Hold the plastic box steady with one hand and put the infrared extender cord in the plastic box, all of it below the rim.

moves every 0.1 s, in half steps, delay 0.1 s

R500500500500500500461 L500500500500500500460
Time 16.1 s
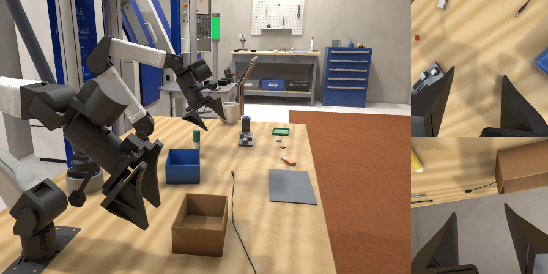C516 R476572385579561494510497599075 L509573534548587487423535446075

R500498506500496500500 L501500492502508498460
R499498518500490500500 L502498480506522496460
R498496532500484500500 L503496462510542495500
R498494546500478502500 L504496444515560491500
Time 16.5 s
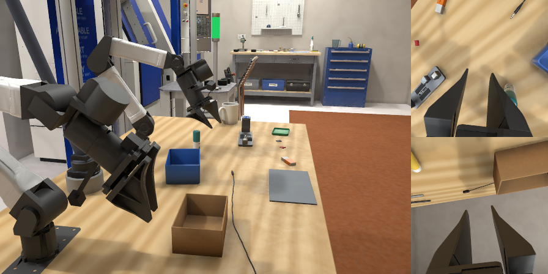C516 R476572388579561498505497600036 L510573530548586484418538458035

R500494558498470502500 L507496430519572487500
R499496570498464502500 L510496419521582486500
R496498580498462500500 L511498411521586482500
R497500588498460500500 L511498405520588479500
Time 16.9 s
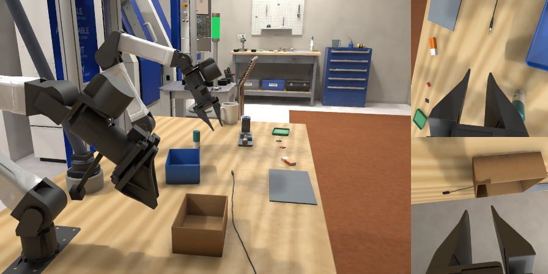C516 R476571399578561512487498599036 L511572518545585473411546501029

R497500592498460500500 L512502403520588477500
R497500592500460500500 L512504403518586475500
R497502592500460500500 L510508402516586475500
R497502594498460500500 L510508400516586473500
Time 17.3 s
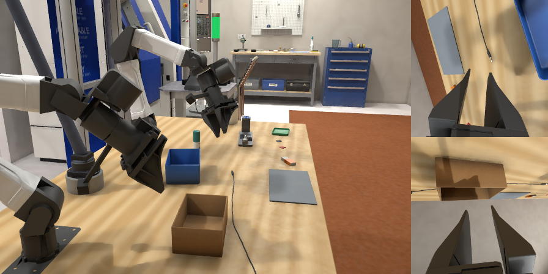C516 R476571416573562531462498593036 L513572500538583460435555552029

R497502596498460500500 L510508400514586471500
R495504592498462500500 L510508402512586469500
R493504592500462500500 L507512404511586467500
R493506594500460500500 L508512402509586465500
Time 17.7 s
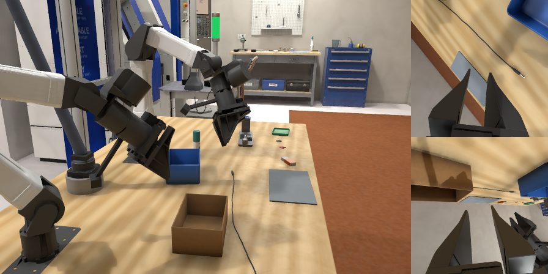C516 R475572434562562548440499580036 L515574482528581448485557581029

R493506594500460498500 L505514404507584464500
R493508594500460498500 L505514404503584464500
R491510592500460498500 L505516408501584464500
R491512590500458500500 L505520414499582462500
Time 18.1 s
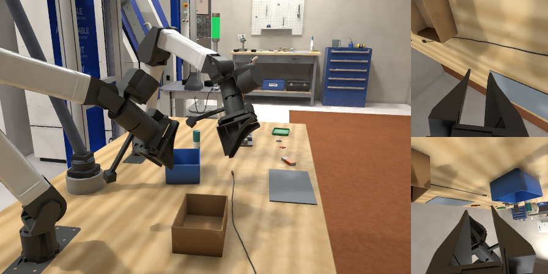C516 R474573452549561562422499562036 L516576463515578439543550575029

R491512588500456500500 L504522418499582460500
R493512588500454498500 L502520420497582460500
R493514586502452498500 L504520424493582459500
R492520582502450498500 L503520430489582459500
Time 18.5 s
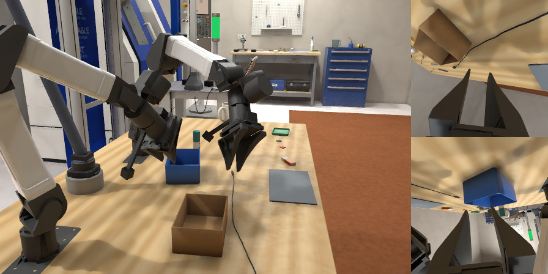C516 R473575470526560575406500533036 L517580446499574433589531532029

R491520569502454500500 L501520440487578461500
R492520558500458500500 L500518448487574463500
R495516544500466500500 L499516462488562467500
R498514530502474500500 L500514474490548475500
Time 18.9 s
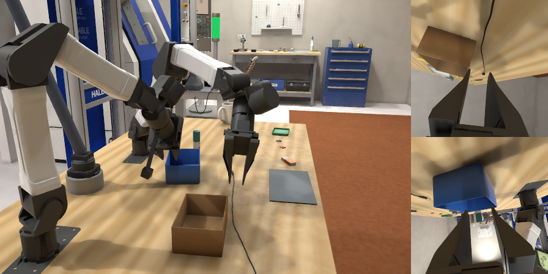C516 R471579482505559580400500507036 L517584436484571431599508485029

R499510518502484500500 L499510484491532483500
R497506508500490500500
hold
hold
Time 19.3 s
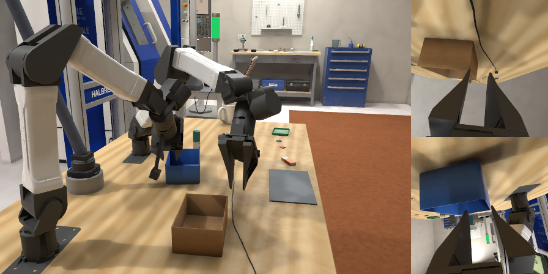C516 R471580484499558581400500499036 L517585434480569431596500471029

R495500510502498500500 L494518500502498502500
R490500519506498500500 L488536499502494504500
R490500531512496501500 L486552499502490506500
R487502537514494503500 L490556499502490506500
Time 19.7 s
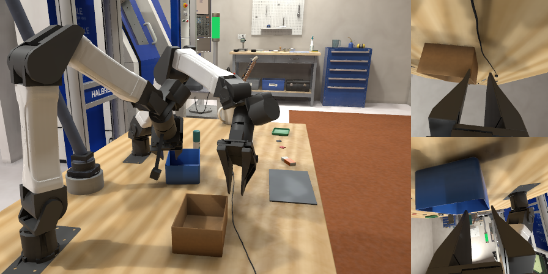C516 R470580487499557582400500498036 L516589434480570431596502474029

R489512533 L494550500
R492520521 L498540498
R497524512502498500500 L500534498500498500500
R500522506 L500532500
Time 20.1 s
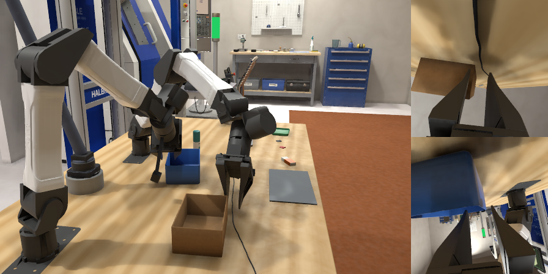C516 R469583492496552585400500496036 L515599434481569431597504477029

R500520504 L498530500
R498518502 L498528500
R498512500 L500524500
L500524500
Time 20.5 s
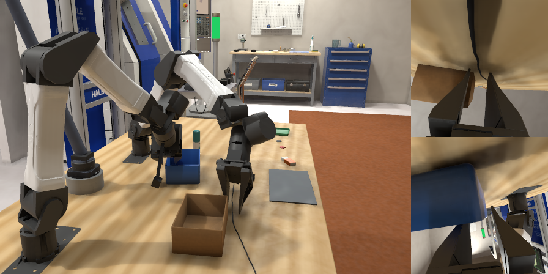C516 R469586492496552585400500495036 L515601434481568429597505478028

hold
hold
R500502502500500500497 L500522500504500498497
R500502502500500500496
R500500500500500500497 L500522502504500498497
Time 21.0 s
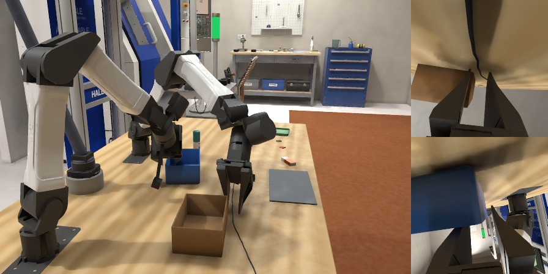C516 R469586492496552585400500495033 L515601434480568429597505478026

hold
R498500502500500500497 L498522502504500498497
hold
R500500500500500500497 L498522502506500498497
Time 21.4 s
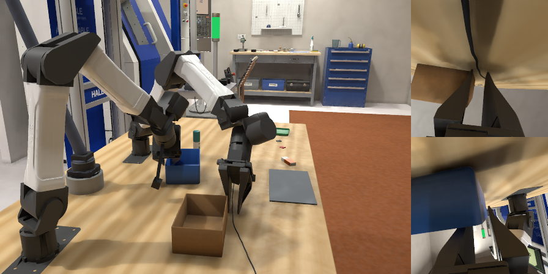C516 R469586492496552585400500495027 L515601434480567429597505477021

hold
R498500500500500500497 L498522502506500498497
hold
R500500500500500500497 L498522502504500498497
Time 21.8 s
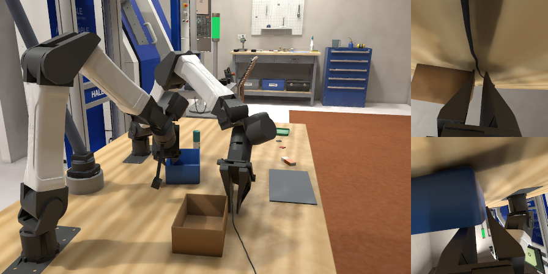C516 R469586492496552585400500495021 L515601434480568429597505478016

hold
R500500502500500500497 L498522504506500496497
hold
R500500500500500500497 L498522504506500498497
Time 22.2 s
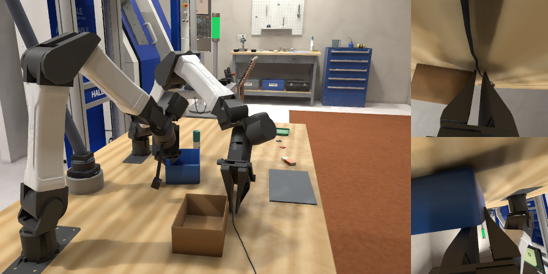C516 R469586492496552585400500495015 L515601434481568429597504478011

hold
R500500500500500500497 L500522502506500498497
hold
R500500502500500500497
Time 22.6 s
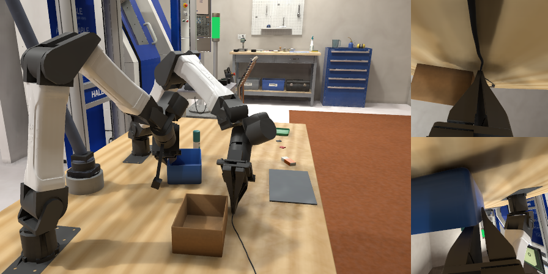C516 R469586492496552585400500495008 L515601434480568429597505478001

L500522504504500496500
R500500500
hold
hold
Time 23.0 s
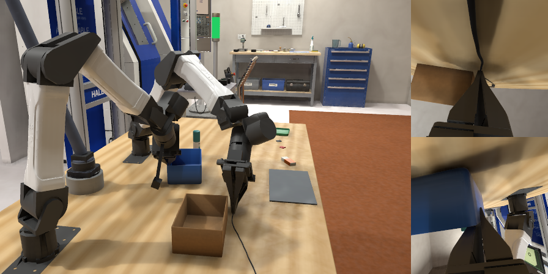C516 R469586492496552585400500495003 L515601434481567429597504478001

hold
L500504502
L500482502
L500456504504496498500
L502432504502492498500
L500408502500486498500
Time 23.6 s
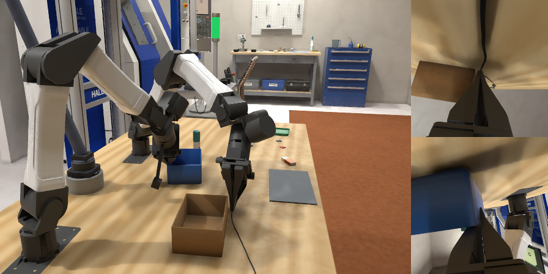C516 R469586492496552585400500495003 L514596434482569430598505479001

L500394500500480496500
L498384502500472496500
L497376508500466494500
L495368518496460496500
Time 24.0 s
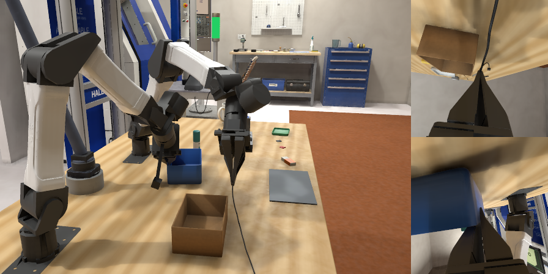C516 R469586492496552585400500495003 L514579434491569428600502491001

L490362527490454495500
L480360547482452495500
L471362566478448494500
L463366587475448492500
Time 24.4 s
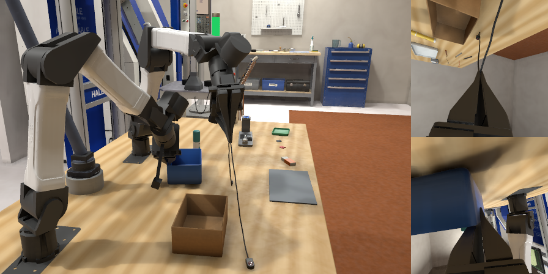C516 R469586492496552585400500495003 L513553439515565425598499519001

L460370607475446490500
L456376627475446488500
L453382639477446486500
L448398648479446484500
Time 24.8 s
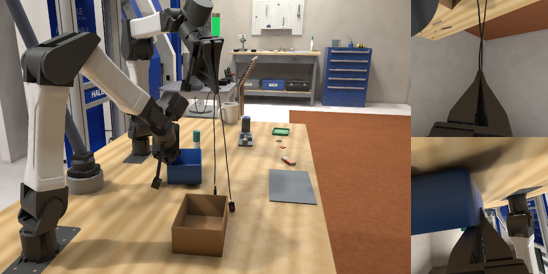C516 R469586492496552585400500495003 L506528458545550426586499551001

L448416648483448485500
L451436643487452487500
L456452631491456489500
L461470611494460494500
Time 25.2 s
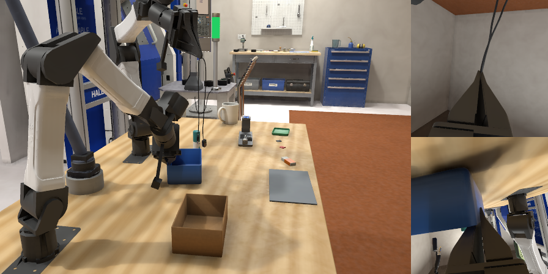C516 R469586492496552585400500495003 L497511485572536440564500577001

L467484592498464496500
L477492566500472498500
L484496547500478500500
L492498527498486500500
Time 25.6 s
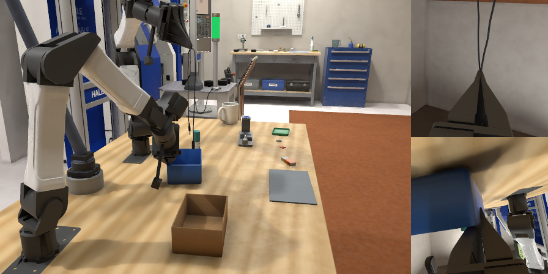C516 R469586492496552585400500495003 L490507503584532457545499589001

L497500514
L500502506500496500500
hold
hold
